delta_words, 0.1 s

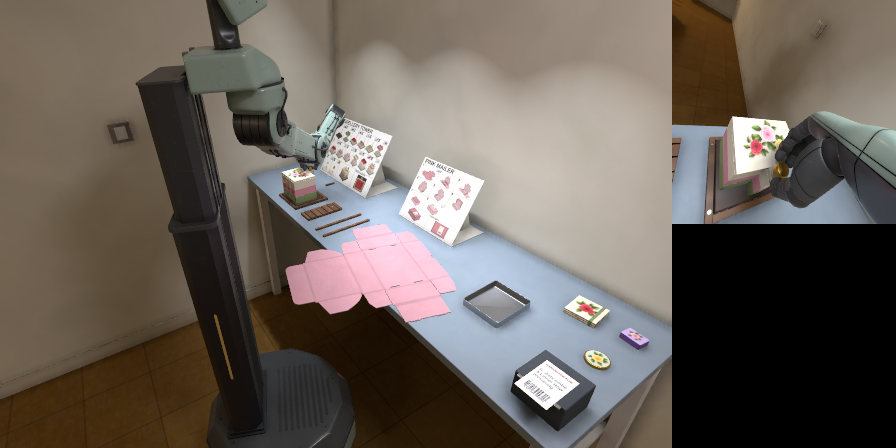R -149 676 1691, 0 100 0, -98 0 18, 26, tips 20 33 148, 31 79 150, 8 79 149, -13 48 80. Base. Camera 824, -2 50 86, 100 5 0

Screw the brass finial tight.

R up 1 ccw 5 close 9t500504500i500494500m500496500r500500500 B500500500
